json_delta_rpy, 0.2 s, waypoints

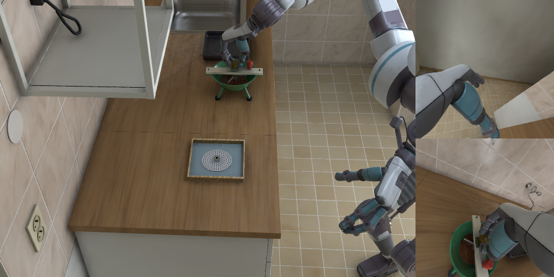R 541 -578 132, 0 1 -100, 54 -84 -1, 19, tips 19 38 152, 36 75 154, 10 79 155. L 622 200 219, 67 -46 -58, -45 -88 17, 119, tips 21 14 152, 30 -130 154, 6 -130 154. Base. Camera 1248 832 1216, -28 -67 -68, -91 41 -3

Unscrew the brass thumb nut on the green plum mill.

{"right": {"position": {"x": 0.0, "y": 1.5, "z": -2.0}, "rotation": {"roll": 0.3, "pitch": -0.4, "yaw": 23.0}, "grip": 0.02, "thumb": {"thumb_x": 4.0, "thumb_y": 41.0, "thumb_z": -18.0}, "index": {"index_x": -5.0, "index_y": -21.0, "index_z": -8.0}, "middle": {"middle_x": -2.5, "middle_y": -25.5, "middle_z": -11.9}}, "left": {"position": {"x": 0.3, "y": -0.9, "z": 0.2}, "rotation": {"roll": 0.2, "pitch": 0.0, "yaw": 0.1}, "index": {"index_x": 0.0, "index_y": 0.1, "index_z": 0.0}, "middle": {"middle_x": 0.0, "middle_y": 0.1, "middle_z": 0.0}}, "base": {"forward": 0.0, "left": -0.3, "turn_left": 0.0}}
